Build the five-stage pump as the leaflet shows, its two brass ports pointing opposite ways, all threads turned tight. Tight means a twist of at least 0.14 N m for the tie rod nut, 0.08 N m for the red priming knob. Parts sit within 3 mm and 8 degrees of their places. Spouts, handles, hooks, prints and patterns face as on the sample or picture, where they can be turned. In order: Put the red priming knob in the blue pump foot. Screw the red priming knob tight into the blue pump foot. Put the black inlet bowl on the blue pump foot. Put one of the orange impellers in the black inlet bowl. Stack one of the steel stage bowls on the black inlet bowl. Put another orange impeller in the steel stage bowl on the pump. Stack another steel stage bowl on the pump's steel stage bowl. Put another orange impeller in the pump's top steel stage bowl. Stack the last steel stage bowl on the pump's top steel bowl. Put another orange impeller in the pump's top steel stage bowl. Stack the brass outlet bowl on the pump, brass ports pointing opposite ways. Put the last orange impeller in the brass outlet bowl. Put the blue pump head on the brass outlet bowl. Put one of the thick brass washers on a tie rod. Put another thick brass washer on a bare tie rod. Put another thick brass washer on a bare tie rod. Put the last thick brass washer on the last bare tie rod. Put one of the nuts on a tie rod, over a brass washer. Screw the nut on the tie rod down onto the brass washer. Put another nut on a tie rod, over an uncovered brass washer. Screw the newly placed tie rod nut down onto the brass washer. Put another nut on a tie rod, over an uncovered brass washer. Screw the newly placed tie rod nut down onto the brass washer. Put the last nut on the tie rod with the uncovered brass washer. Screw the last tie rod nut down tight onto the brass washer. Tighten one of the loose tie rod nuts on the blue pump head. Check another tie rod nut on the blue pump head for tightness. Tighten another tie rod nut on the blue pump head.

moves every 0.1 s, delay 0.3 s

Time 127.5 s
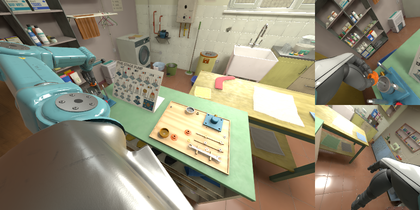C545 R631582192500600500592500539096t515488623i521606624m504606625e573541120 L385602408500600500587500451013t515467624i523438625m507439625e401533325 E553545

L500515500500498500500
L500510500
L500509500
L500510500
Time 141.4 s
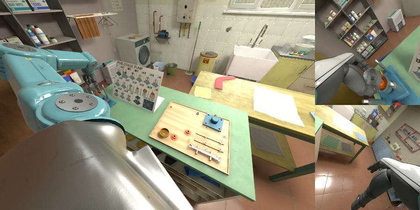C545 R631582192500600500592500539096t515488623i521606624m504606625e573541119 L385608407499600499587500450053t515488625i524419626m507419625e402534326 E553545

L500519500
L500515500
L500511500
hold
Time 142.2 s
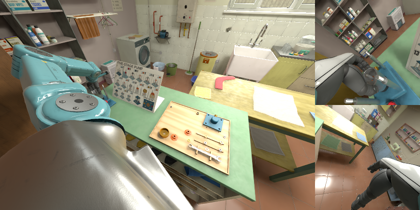C545 R631582192500600500592500539096t515488623i521606624m504606625e573541120 L385620408500600499587500451053t515488625i524419626m507419625e405538331 E553545

Lt500501500i500499500m500499500
Lt500501500i500499500
Lt500502500i500498500m500498500
Lt500502500i500497500m500497500
Lt500505500i500494500m500495500
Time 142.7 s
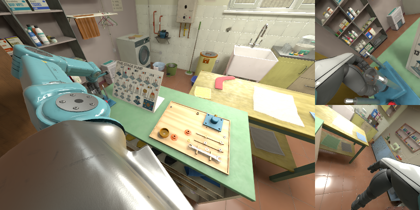C545 R631582192500600500592500539096t515488623i521606624m504606625e573541120 L385620408500600499587500451055t515489625i524419626m507419626e405538331 E553545

Lt500504500i500496500
hold
Lt500501500
hold
hold
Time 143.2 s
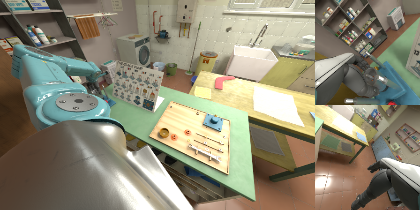C545 R631582192500600500592500539096t515488623i521606624m504606625e573541120 L385620408500600499587500451065t515493625i524413626m507414625e405538331 E553545

L500488500t500498500i499501500m500503500
L500475500t500492500i499507500m500508500
L500460499t500489500i500510500m500512500
L503453498500501500500t500489500i500511500m500512500e489489484
L517461493500505500500t500490500i500511500m500512500e488489481
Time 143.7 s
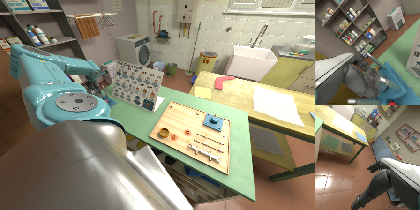C545 R631582192500600500592500539096t515488623i521606624m504606625e573541119 L385617408500600499587500451065t515494625i524413626m507414625e405537330 E553545

L533477487500510500500t500490500i500511500m500506500e488491480
L544493482500513500500t500491500i500507500m500506500e490491482
L549505479500514500500t500496500i500505500
L551511478499515499500t500500499m500501500
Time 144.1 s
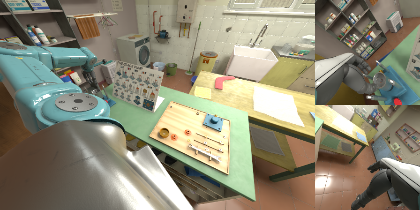C545 R631582192500600500592500539096t515488623i521606624m504606625e573541120 L390600406499600499584500446038t515481625i524427626m507429626e400533324 E553545

L552512478499516499500t500496499i500504499m500503499
L551511478500515499500t500498500i500501500m500501500
L551511478500515499500
L551512478499515500500
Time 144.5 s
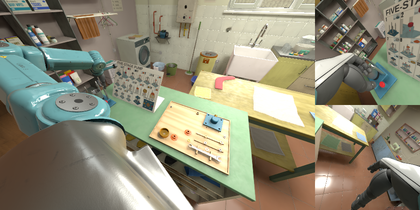C545 R631582193500600500592500539096t515488623i521606624m504606625e573541120 L410602397499600499571500430028t515476624i524433626m507432626e397529318 E553545

L552512479499515500500i500499500e504505509
L551511479500515499500e505508511
L551511479500515499500e507509514
L551511478499515500500
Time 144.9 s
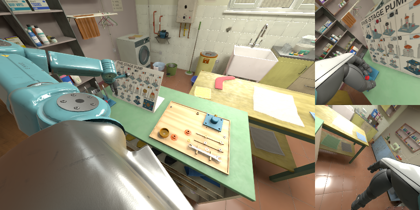C545 R631582193500600500592500539096t515488623i521606624m504606625e573541120 L432607388499600499554500416025t515473625i524434626m507433626e398529319 E553545

L551511478499515500500
L551511479500515499500
L551511478500515499500
L551511478500515500500
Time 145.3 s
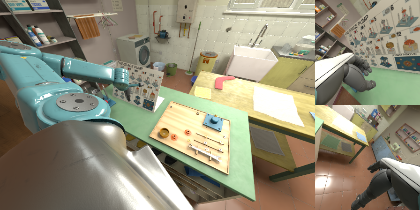C545 R631582193500600500592500539096t515488623i521606624m504606625e573541120 L454611378499600499534500406025t515473625i524433626m507433626e401533325 E553545

L551511479500516500500
L551511479500515500500
L551510478499515499500
L551511478499515499500
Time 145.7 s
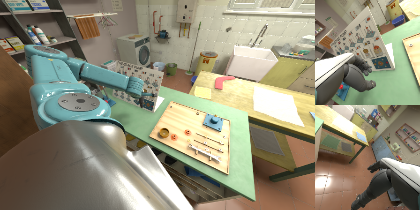C545 R631582192500600500592500539096t515488623i521606624m504606625e573541120 L475616369499600500512500401025t515473625i524433626m507433626e410538336 E553545

L551511479500515500500
L551511478500515500500
L551510478500516499500e543519514
L551511478500515499500
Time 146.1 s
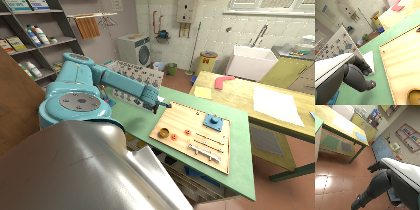C545 R631582193500600500592500539096t515488623i521606624m504606625e573541120 L497621360499600499490499400025t515473625i524433626m507433626e424548346 E553545

L551510479500515500500
L551511478500515500500
L550511479500515499500
L548513479500515499500
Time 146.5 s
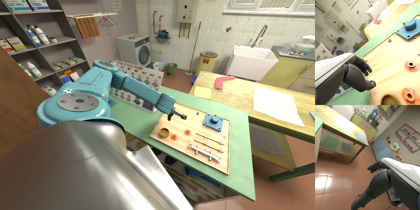C545 R631581192500600500592500539096t515488623i521606624m504606625e573541120 L519625351500600500468500405025t515473625i524433626m507433626e442556352 E553545

L544516481500513499500e538512497
L529519487500509500500
L513519495500504500500
L503513499
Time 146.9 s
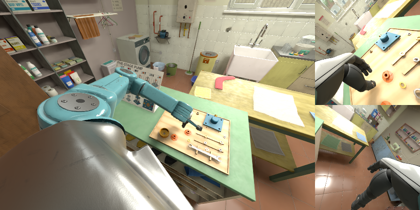C545 R631581192500600500592500539096t515488623i521606624m504606625e573541120 L540630342500600500448500414025t515473625i524433626m507433626e461564353 E553545

L500506500
hold
hold
hold
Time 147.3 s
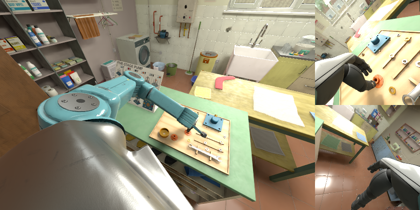C545 R631581192500600500592500539096t515488623i521606624m504606625e573541120 L546637339499600500444500417025t515473625i524433626m507433626e469568351 E553545

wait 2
L500509500500501500500
L500518501
L499520501500501499500
L499516500
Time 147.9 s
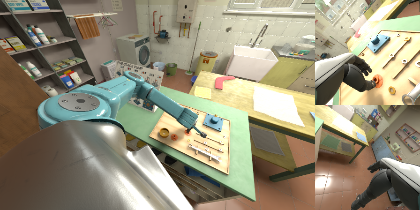C545 R631581192500600500592500539096t515488623i521606624m504606625e573541120 L545637339500600500444500417025t515473625i524433626m507433626e469568351 E553545

L500510500
hold
hold
hold
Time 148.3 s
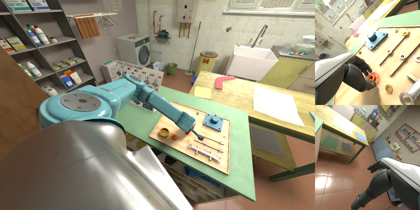C545 R631581192500600500592500539096t515488623i521606624m504606625e573541119 L545644340500600500443500418025t515473625i524433626m507433626e468571350 E553545

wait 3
Lt500494500i500506500m500506500
hold
Lt500494500i500506500
Lt500496499i500503499m500502499
Lt501491497i499504498m499504498
